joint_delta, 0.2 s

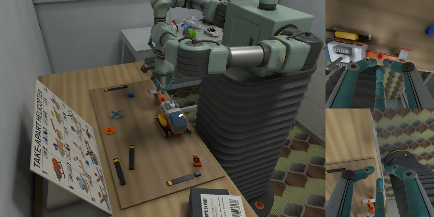R joints 102 92 -97 136 -125 114 45, 285 -415 159, 1 0 -100, -78 63 0, 29, tips 0 -23 147, 20 11 146, -19 11 147. L joints 92 -3 -95 98 -121 102 18, 385 -111 126, 0 0 -100, 63 -78 0, 18, tips 0 17 146, 14 -8 146, -15 -8 147. Torso joints 355. Base. Camera 734 745 686, -31 -75 -58, -93 37 2

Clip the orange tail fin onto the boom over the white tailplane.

R500500500500500500501499t500500500i500500500m500500500 L552525530524542528467501t500500500i500500500m500500499 B500500500
